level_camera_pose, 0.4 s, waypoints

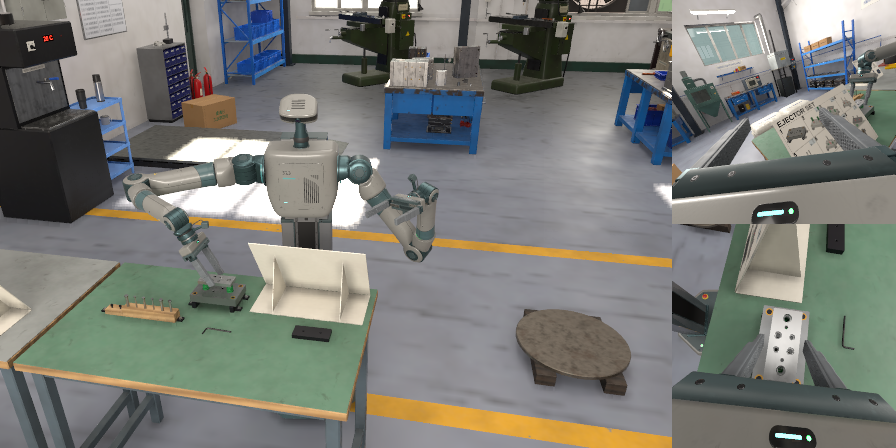R -454 1046 1702, 47 88 -10, -21 0 -98, 73. L 163 818 1733, -72 7 -69, -68 13 72, 128. Base. Camera 2002, 0 44 90, 100 1 0
R387762676547588490479500402073 L541704683428507431432513572128 B500500500

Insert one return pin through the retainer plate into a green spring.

R385757675547588489477500403073
